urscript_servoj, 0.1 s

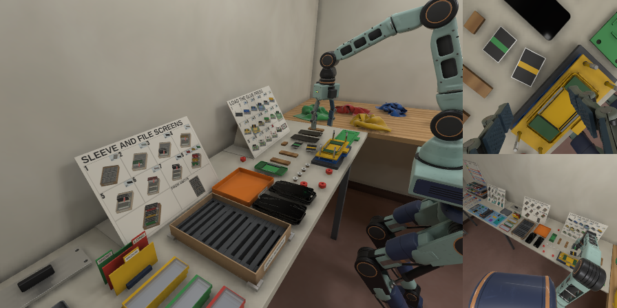R joints 14 15 12 105 -4 60 33, 477 -29 970, 0 0 -100, -55 -84 0, 80. Torso joints 280. Base. Camera 159 1088 1360, 55 -71 -44, -80 -59 -5
servoj([0.2448, 0.2679, 0.2091, 1.8260, -0.0615, 1.0522, 0.5677])
rq_move(106)
set_torso([0.280])
set_base([0.000, 0.000, 0.0000])

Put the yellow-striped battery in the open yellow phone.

servoj([0.3000, 0.3732, 0.2825, 1.7619, -0.1161, 1.0130, 0.2384])
set_base([0.000, 0.000, 0.0004])
